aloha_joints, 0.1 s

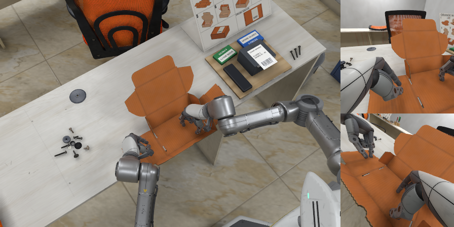R joints 52 35 -57 114 41 -77 61, 611 -5 20, -12 14 -98, 93 37 -6, 30, tips 13 18 134, 16 82 135, 7 47 80, -11 43 71. L joints 22 31 -14 120 40 -78 55, 633 186 41, 3 -57 -82, -100 -7 1, 0, tips 17 -38 133, 18 -57 136, 7 -47 79, -11 -43 70. Torso joints 575. Base. Camera 120 372 1302, 41 -24 -88, -52 -86 -1
[0.388, 0.538, -0.239, 2.087, 0.693, -1.363, 0.959, 0.00, 0.017, -0.038, 0.133, 0.018, -0.057, 0.136, 0.007, -0.047, 0.079, -0.011, -0.043, 0.070, 0.914, 0.608, -0.999, 1.987, 0.714, -1.336, 1.066, 0.29, 0.013, 0.018, 0.134, 0.016, 0.082, 0.135, 0.007, 0.047, 0.080, -0.011, 0.043, 0.071, 0.575, 0.000, 0.000, 0.000]

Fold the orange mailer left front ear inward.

[0.348, 0.550, -0.215, 2.116, 0.698, -1.357, 0.961, 0.00, 0.017, -0.040, 0.134, 0.017, -0.057, 0.136, 0.007, -0.047, 0.080, -0.011, -0.043, 0.072, 0.913, 0.601, -1.006, 1.964, 0.733, -1.335, 1.057, 0.36, 0.013, 0.018, 0.134, 0.015, 0.097, 0.135, 0.007, 0.047, 0.080, -0.011, 0.043, 0.071, 0.574, 0.000, 0.000, 0.000]
